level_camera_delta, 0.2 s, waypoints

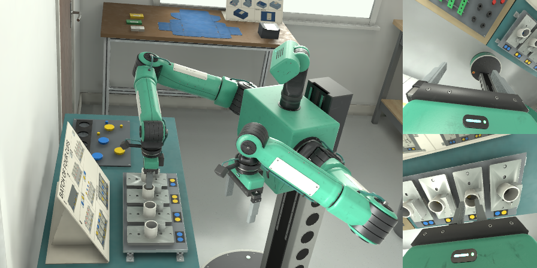R -55 1123 1514, 0 100 0, -13 0 99, 24. L 208 892 1137, 0 100 0, -45 0 89, 110. Camera 1228, 6 51 86, 99 -12 0

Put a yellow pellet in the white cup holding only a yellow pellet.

R484488529500500500505 L500500500500500500500
